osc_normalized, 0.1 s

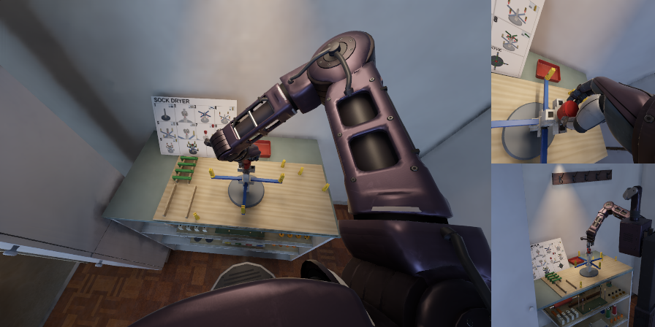R 473 -86 240, 0 0 -100, 65 -76 0, 25, tips 13 21 104, 20 58 105, 5 59 106, -8 35 48, -18 35 43. Base. Camera 123 -14 708, 59 -12 -80, -20 -98 0

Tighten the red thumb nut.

[0.000, 0.000, 0.000, 0.001, -0.002, -0.117, 0.74, -0.001, -0.029, 0.009, 0.000, 0.018, 0.004, 0.001, 0.016, 0.006, 0.000, 0.000, 0.000, 0.000, 0.000, 0.000, 0.000, 0.000, 0.000]
